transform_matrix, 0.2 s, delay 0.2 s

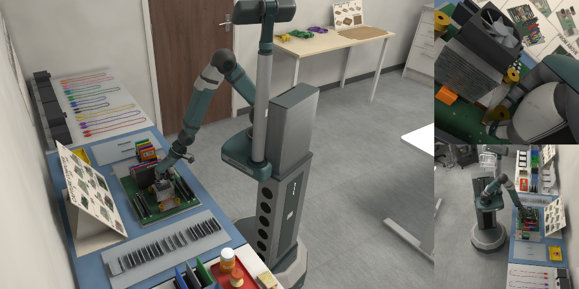R 242 437 49, 0 0 -100, 41 91 0, 10, tips 17 29 125, 15 64 126, 6 44 74. Base. Camera -745 1118 1064, 57 -59 -57, -72 -70 -1
matrix: -0.912 0.411 0.002 0.242 0.411 0.912 0.000 0.437 -0.002 0.000 -1.000 0.049; gripper: 0.010; thumb: 0.017 0.029 0.125; index: 0.015 0.064 0.126; middle: 0.006 0.044 0.074
base: 0.000 0.000 0.000

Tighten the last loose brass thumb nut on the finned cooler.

matrix: -0.911 0.412 0.002 0.242 0.412 0.911 -0.001 0.437 -0.002 0.000 -1.000 0.049; gripper: 0.000; thumb: 0.018 0.047 0.119; index: 0.018 0.047 0.120; middle: 0.006 0.044 0.070
